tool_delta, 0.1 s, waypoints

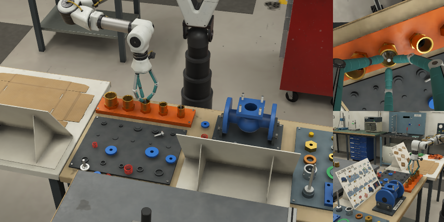R -121 1359 1693, 3 100 -5, 44 -6 -90, 20, tips 0 -17 199, 14 8 199, -14 8 199. Base. Camera 1445, -1 65 76, 100 2 0

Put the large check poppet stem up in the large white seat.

R435536495500500500501t500501500i499500500m499500500 B500500500
